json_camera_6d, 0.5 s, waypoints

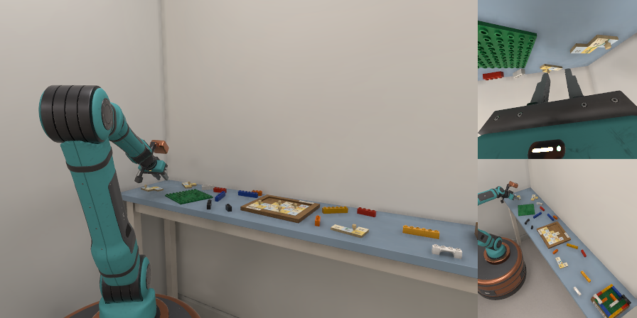R -353 85 1348, 21 52 83, -96 -3 26, 30. Camera 373, 0 -99 -15
{"arm": {"position": [-0.353, 0.085, 1.348], "rotation": [-0.165, 0.853, -0.496, -0.964, -0.033, 0.263], "gripper": 0.030}}

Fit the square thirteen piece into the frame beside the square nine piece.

{"arm": {"position": [-0.464, 0.092, 1.414], "rotation": [-0.151, 0.852, -0.502, -0.970, -0.029, 0.243], "gripper": 0.030}}
